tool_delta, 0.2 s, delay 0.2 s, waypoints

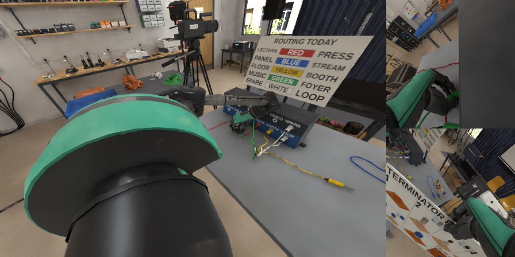R 624 107 -200, -6 100 -2, 41 4 91, 0, tips 16 40 125, 21 53 126, 5 51 123, -12 49 122, -27 49 108. L 204 464 529, -1 100 -2, 87 0 -49, 9, tips 15 -34 124, 23 -59 125, 6 -57 125, -10 -40 62, -21 -39 57. Base. Head 69 37. Camera 479, -6 63 77, 100 9 0

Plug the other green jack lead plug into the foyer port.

R500499499501500500500t502533483i497476488m500492495r500497499 L498500490500500500491t502480492i498510496m499510495r500500496l500499496 B500500500 E500500
